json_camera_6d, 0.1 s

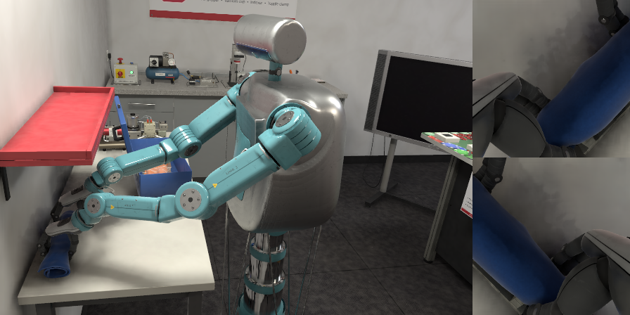R -547 217 1338, -24 92 31, -92 -11 -38, 42, tips 15 16 124, 21 75 126, 4 73 125. L -517 279 1188, -23 91 35, 97 20 13, 40, tips 15 -16 124, 21 -72 126, 4 -70 125. Base. Camera 768, 6 -93 -37
{"right": {"position": [-0.547, 0.217, 1.338], "rotation": [0.321, 0.372, -0.871, -0.917, -0.106, -0.384], "gripper": 0.042, "thumb": [0.015, 0.016, 0.124], "index": [0.021, 0.075, 0.126], "middle": [0.004, 0.073, 0.125]}, "left": {"position": [-0.517, 0.279, 1.188], "rotation": [-0.046, -0.374, 0.926, 0.971, 0.201, 0.129], "gripper": 0.040, "thumb": [0.015, -0.016, 0.124], "index": [0.021, -0.072, 0.126], "middle": [0.004, -0.070, 0.125]}, "base": [0.000, 0.000, 0.000]}

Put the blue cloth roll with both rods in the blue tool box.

{"right": {"position": [-0.547, 0.214, 1.337], "rotation": [0.321, 0.372, -0.871, -0.917, -0.106, -0.384], "gripper": 0.027, "thumb": [0.017, 0.039, 0.119], "index": [0.020, 0.059, 0.122], "middle": [0.004, 0.066, 0.123]}, "left": {"position": [-0.516, 0.277, 1.187], "rotation": [-0.046, -0.375, 0.926, 0.970, 0.203, 0.130], "gripper": 0.025, "thumb": [0.017, -0.038, 0.120], "index": [0.021, -0.057, 0.122], "middle": [0.004, -0.061, 0.122]}, "base": [0.000, 0.000, 0.000]}
